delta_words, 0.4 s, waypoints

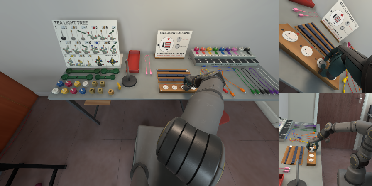R 279 453 355, 2 100 5, 7 -5 100, 5, tips 15 26 90, 16 50 92, 6 37 55. Base. Camera 479, 0 83 56, 100 0 0

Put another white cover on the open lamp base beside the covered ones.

R left 3 down 7 away 1 tipaway 0 close 5t500504498i501496498m500500500 B500500500
